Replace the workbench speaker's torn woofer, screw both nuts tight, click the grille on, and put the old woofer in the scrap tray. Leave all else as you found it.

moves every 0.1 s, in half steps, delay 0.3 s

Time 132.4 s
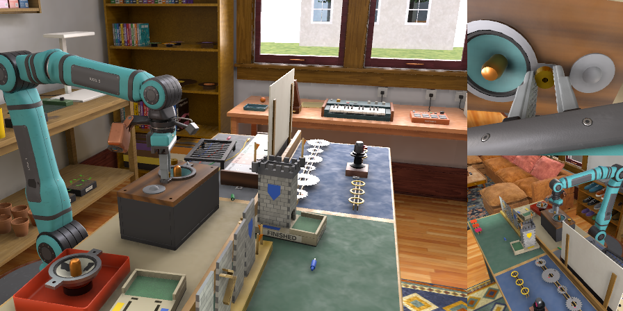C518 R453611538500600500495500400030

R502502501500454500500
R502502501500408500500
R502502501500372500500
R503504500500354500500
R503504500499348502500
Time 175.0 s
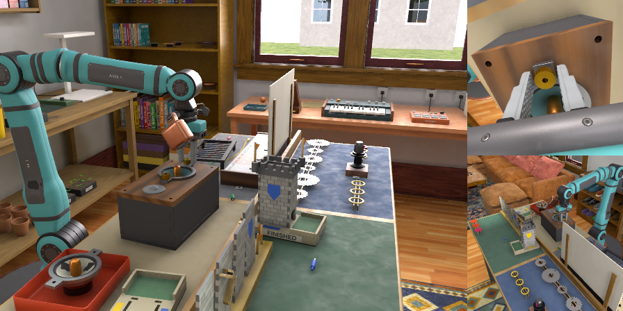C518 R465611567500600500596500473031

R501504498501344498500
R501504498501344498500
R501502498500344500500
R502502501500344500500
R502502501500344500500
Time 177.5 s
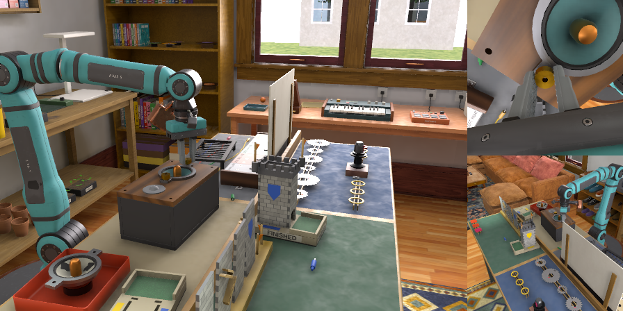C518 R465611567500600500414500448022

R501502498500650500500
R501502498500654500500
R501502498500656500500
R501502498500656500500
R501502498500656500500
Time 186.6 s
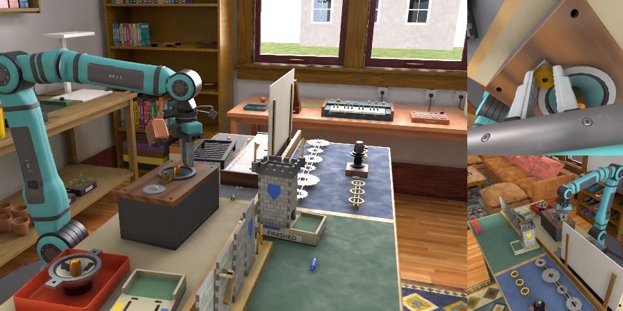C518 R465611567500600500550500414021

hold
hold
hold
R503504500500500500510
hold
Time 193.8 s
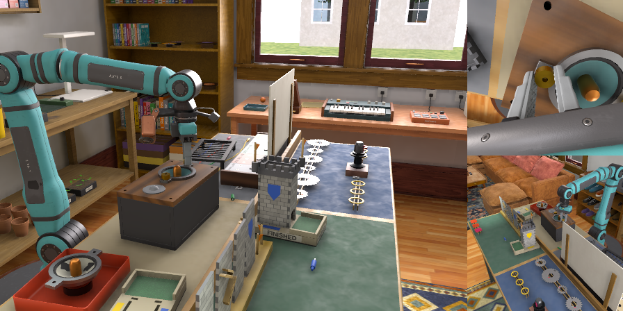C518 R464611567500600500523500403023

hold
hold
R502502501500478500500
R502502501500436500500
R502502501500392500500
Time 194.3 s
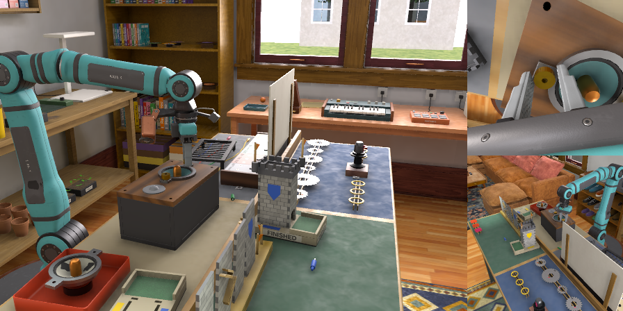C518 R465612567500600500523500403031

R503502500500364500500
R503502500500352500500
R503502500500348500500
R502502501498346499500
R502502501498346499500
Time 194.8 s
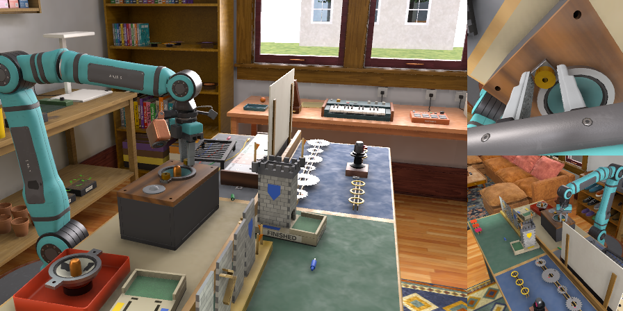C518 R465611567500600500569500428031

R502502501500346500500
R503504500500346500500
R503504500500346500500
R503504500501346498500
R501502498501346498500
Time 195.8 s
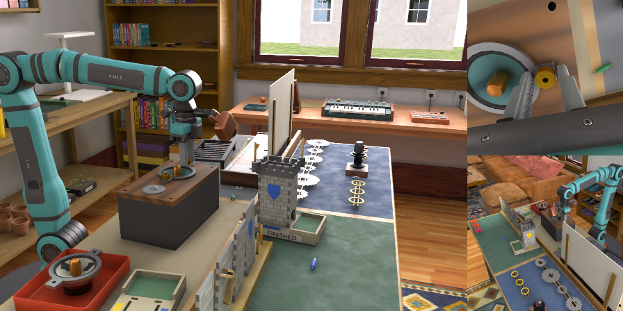C518 R465611567500600500530500595031

R503502500502346501500
R503504500502346501500
R503504500500346500500
R501504498500346500500
R503502500500346500500
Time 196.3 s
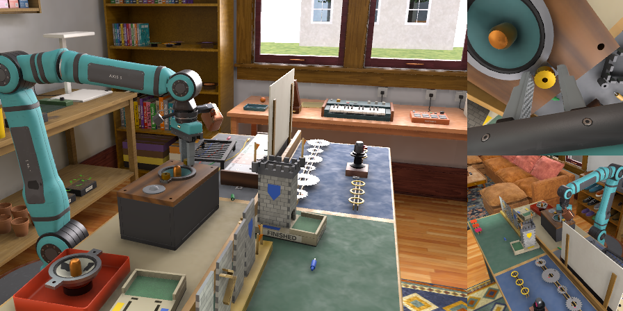C518 R465611567500600500434500575031

R503502500499346502500
R502502501499346502500
R502502501499346502500
R502502501500368500500
R503502500500412500500
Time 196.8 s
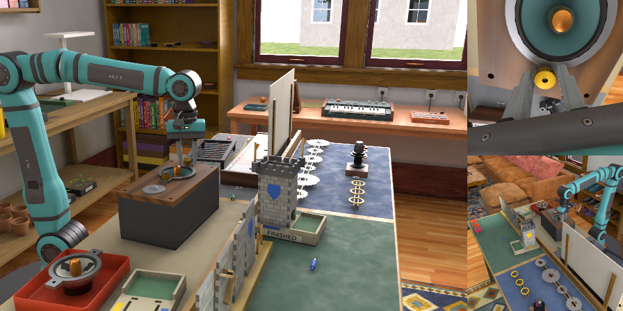C518 R465611567500600500402500481031

R503504500500454500500
hold
R503504500499496502481
hold
hold
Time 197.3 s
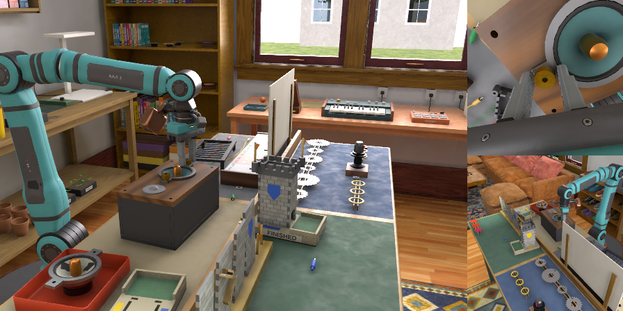C518 R465611567501600500436500423031

R503502500500500500500
R503502500500520500500
R503502500500564500500
R503502500500606500500
R503502500500636500500
R503502500500648500500
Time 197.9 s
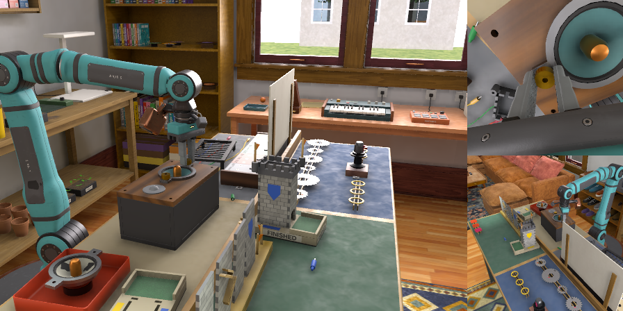C518 R465611567500600500436500423022

R503502500500652500500
R503502500500652500500
R503502500500652500500
R503502500500654500500
R503502500500654500500
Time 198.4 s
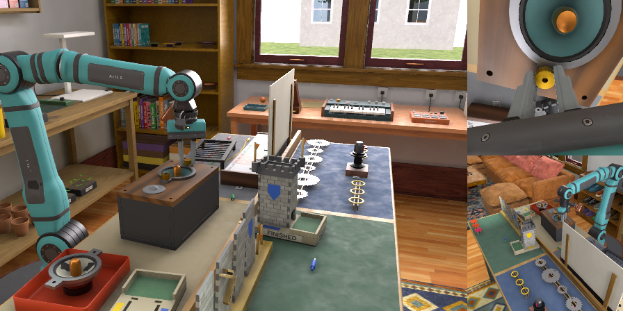C518 R465612567500600500400500495022

R503502500500654500500
R503502500500654500500
R503502500500654500500
R503502500500654500500
R503502500500652500500
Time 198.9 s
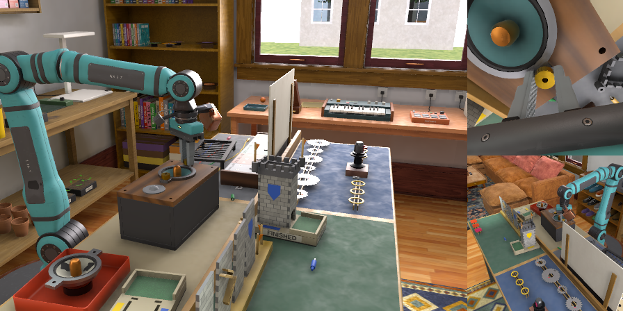C518 R465612567500600500445500583022

R503502500501652498500
R503502500501652498500
R503502500500654500500
R503502500500654500500
R503502500500654500500
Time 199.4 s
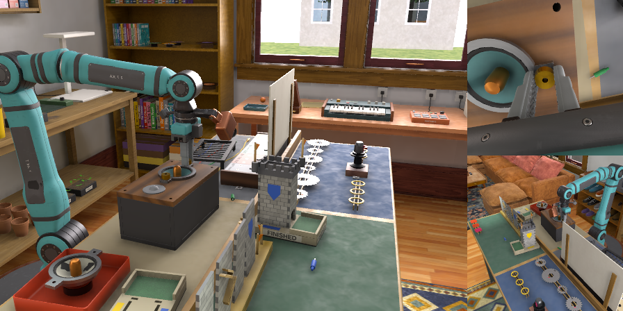C518 R465612567500600500543500590022

R503502500500654500500
R503502500500654500500
R503502500500642500500
R503502500500622500500
R503502500500600500500
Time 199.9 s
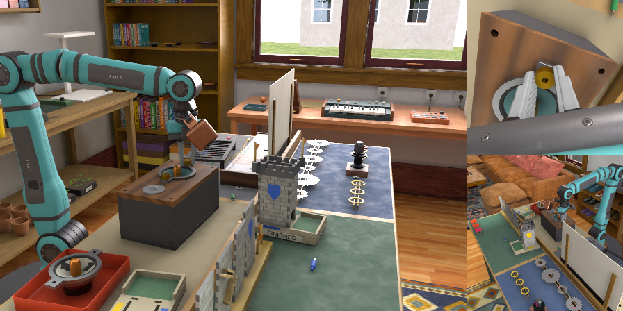C518 R465612567500600500600500510022

R503502500500586500500
R503502500500570500500
R503502500500546500500
hold
hold
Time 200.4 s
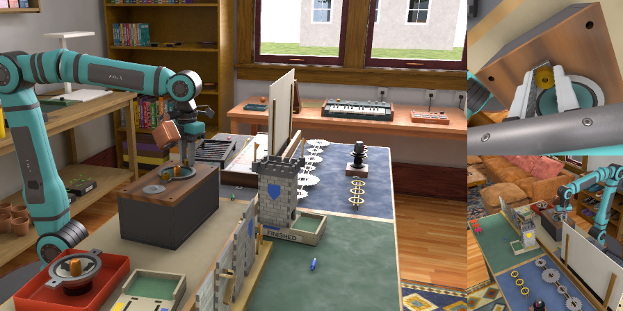C518 R465612567500600500575500434022

hold
hold
hold
R503502500500522500500
R503502500500540500500
R503502500500558500500
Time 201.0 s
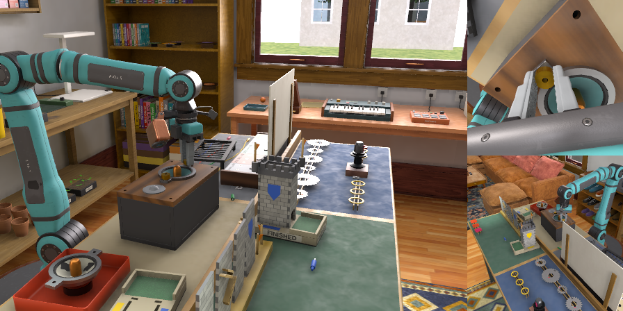C518 R465612567500600500561500421021

R503502500500560500500
R503502500500546500500
R503502500500528500500
hold
hold
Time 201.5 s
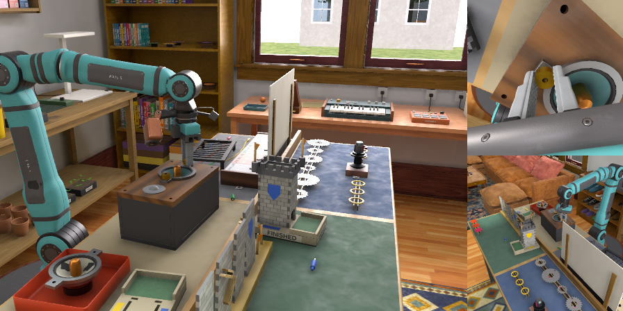C518 R465612567500600500541500409021

hold
hold
R501502498500504500512
hold
hold
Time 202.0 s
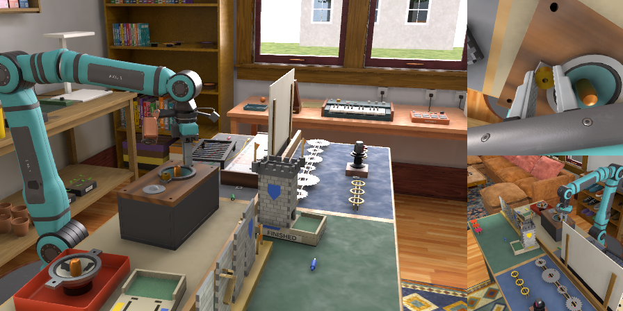C518 R465612567500600500531500405021

hold
R502494501
R502476501
R502462507500498500500
R505458516500490500500
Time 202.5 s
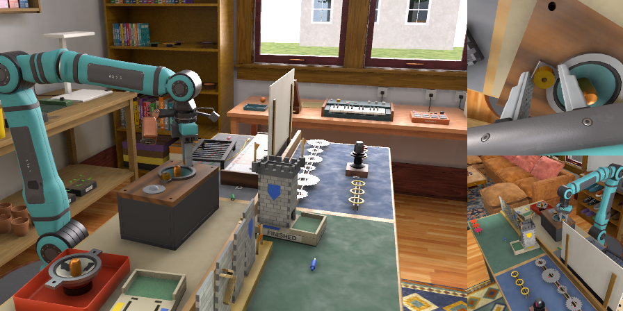C518 R465612567500600500530500405033

R507458540500474500500
R510456570499450502500
R510460590500440500540
R512468591500442500540
R511486588500448500540
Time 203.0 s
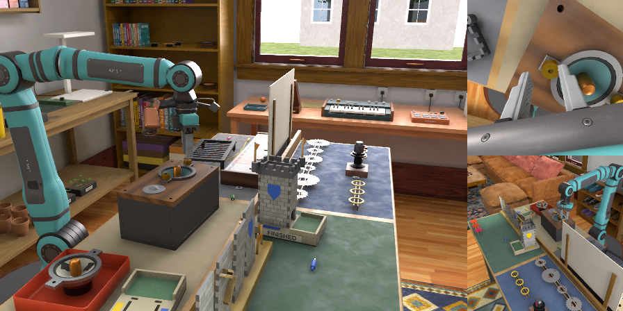C518 R465604570500600500536500407033

R511504588502448501540
R513520597502440501528
R515532611502426501500
R515542624500416500500
R517546635500408500500
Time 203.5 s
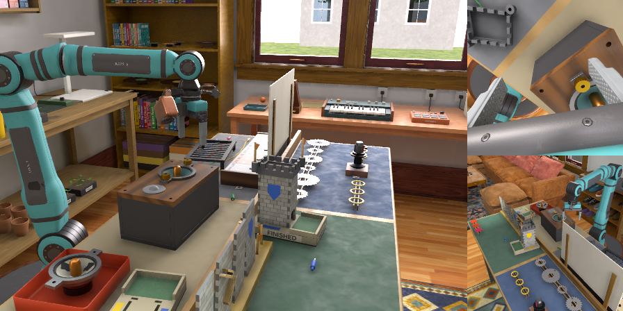C518 R467600588500600499569499427110

R515550641500406500500
R516550642503406500500
R516550642503406500500
R518550643503408500500
R517550645502408501500
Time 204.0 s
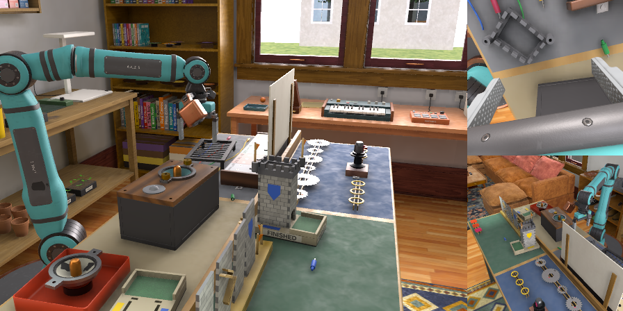C518 R469607612500600499597500476110

R517550645502408501500
R517550645502406501500
R516550642503406500500
R516550642503406500500
R516550642503406500500
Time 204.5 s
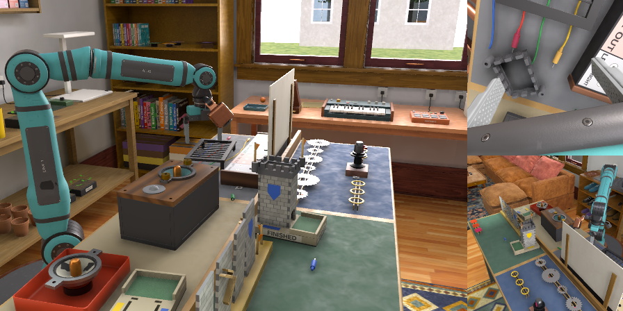C518 R472616640500600499593500538110

R516548642502408501500
R518548640502410501500
R515544624502420501500
R512536601503434500500
R509526569503454500500
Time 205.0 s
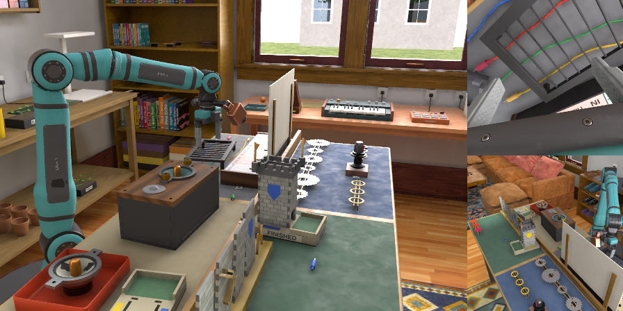C518 R475625667500600499552501585110

R506516539
hold
hold
hold
hold
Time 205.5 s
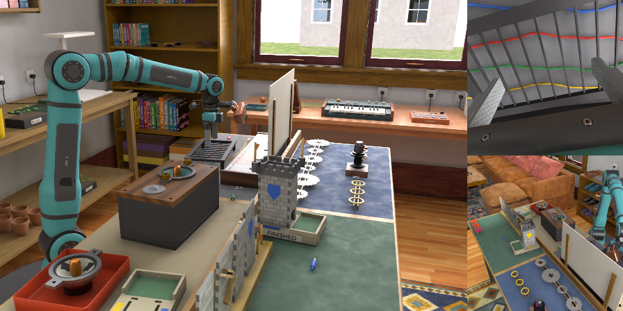C518 R476631684500600500518500598110

hold
hold
R502502497
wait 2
R502518497
R502536497
R502552497
R502556497
R501552498
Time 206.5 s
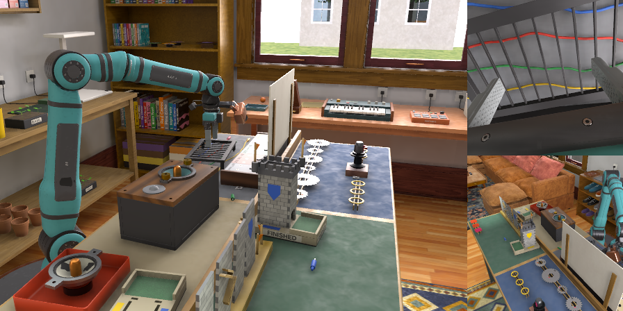C518 R477631684500600500518500598110

R501542498500498500500
R501530498
hold
hold
R501504498500500500475
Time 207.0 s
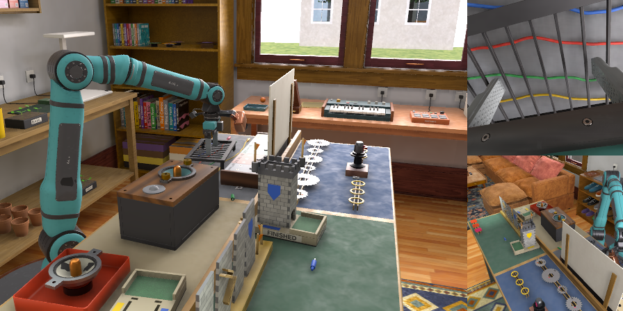C518 R477640684500600500517500598110

R501502498
hold
hold
hold
hold
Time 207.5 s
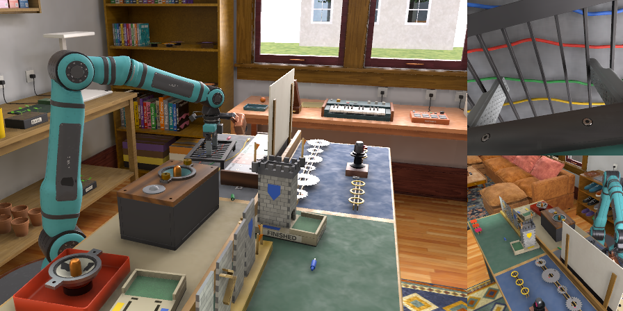C518 R477642684500600500517500599098

R501480498
R503456500
R503420500
R501394496
R500386477500502500500
R495394454
R490410420500504500500
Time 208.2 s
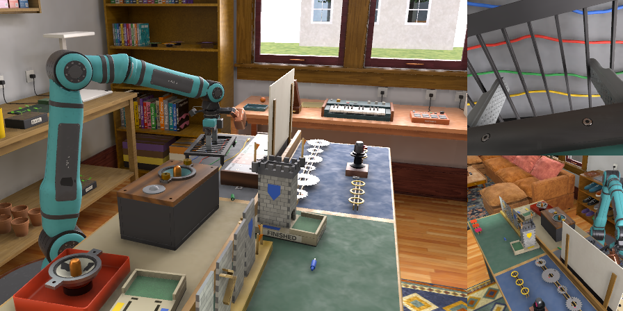C518 R477635684500600500517500599098

R486426392500504500500
R483438372500506500500
R482444364
R481446361499506502500
R480448360499506502500
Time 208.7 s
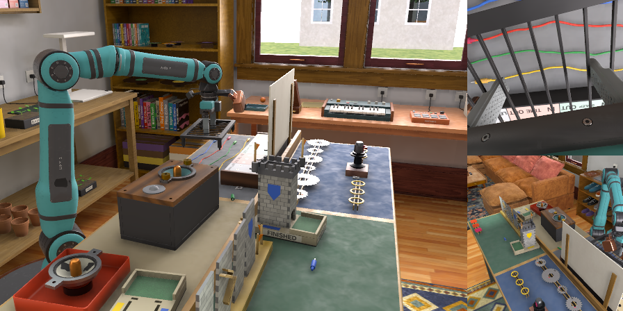C518 R475616672500600500519500598098

R481448358499506502500
R481448358500506500500
R481446358498506499500
R480448360498506499500
R480448360497506500500
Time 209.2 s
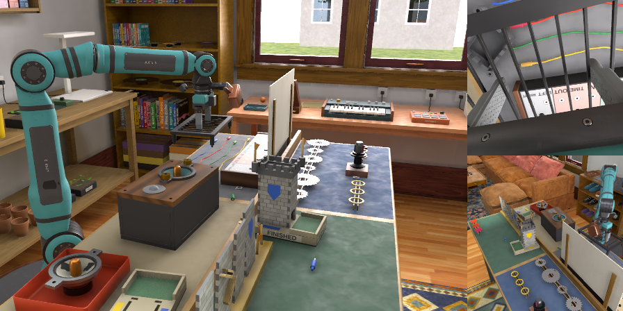C518 R471605645500600501523499597098

R481450358499506502500
R481454358499506502500
R480460356499506502500
R479470354497506500500
R481480351497506500500
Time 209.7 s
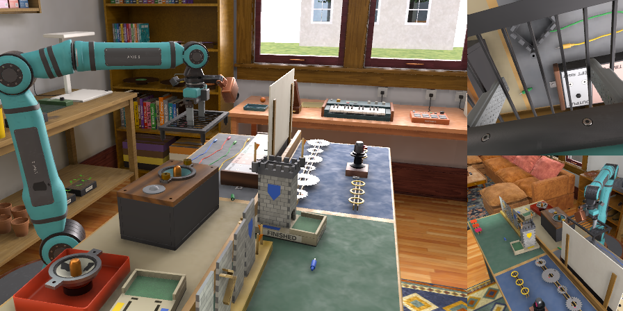C518 R467594618500600501527499596098

R480490350497506500500
R480498350497506500500
R480502350498506499500
R480506350498506499500
R481514351497506500500
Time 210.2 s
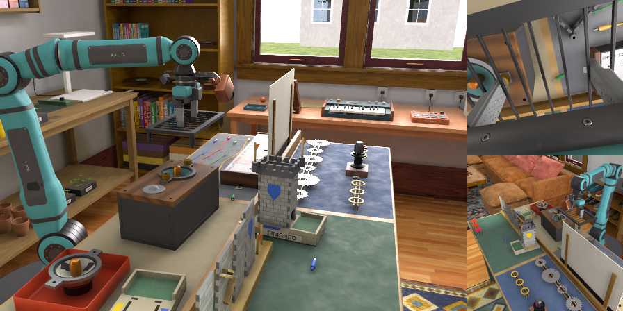C518 R462589590500600501531499595098

R480524353499506502500
R482538360499506502500
R483548370499506502500
R486550395
R492548424
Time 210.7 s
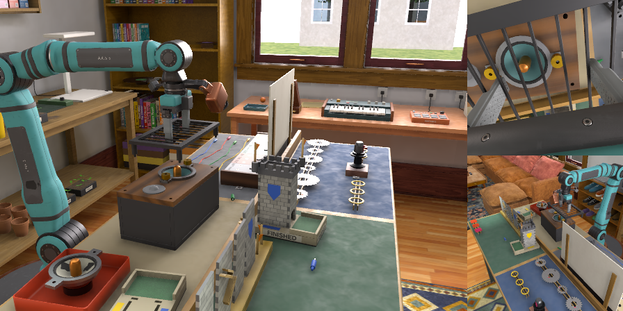C518 R458591562500600501534499594098

R496550455
R501548478
R502538491
hold
R503510500
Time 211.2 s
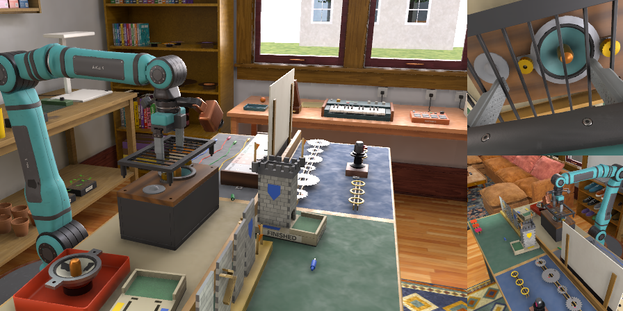C518 R455600544500600500537500593098

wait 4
R502502501
hold
hold
R502504501
R503508502
R503514502
